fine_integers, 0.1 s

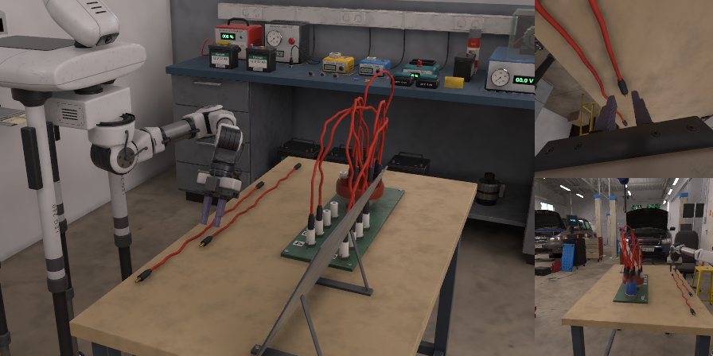R 585 -64 876, -2 -47 -88, 100 -3 0, 27. Base. Camera 1331 -1377 1566, -38 86 -35, 91 41 0
58475,-6380,87645,19801,19249,-4950,2744,0,0,0

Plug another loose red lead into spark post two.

58402,-6622,87268,19413,19373,-5153,2744,-4,-4,-2
